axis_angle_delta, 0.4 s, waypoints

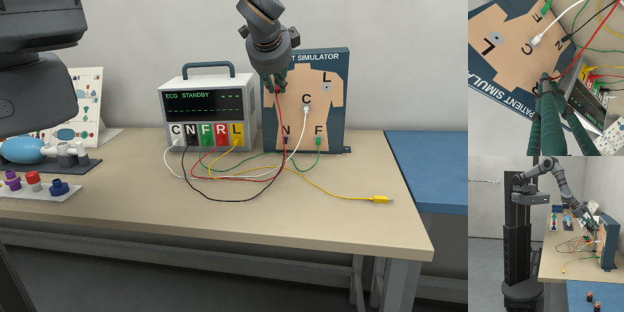R 665 122 219, 51 52 -69, -48 -49 -73, 20. Base. Camera 128 -581 432, 43 79 -43, 86 -51 -8

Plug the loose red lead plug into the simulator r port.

position: -0.4 -0.8 0.8; rotation: -0.45 0.23 -0.86 1.1; gripper: 2.6
base: 0.0 0.0 0.0
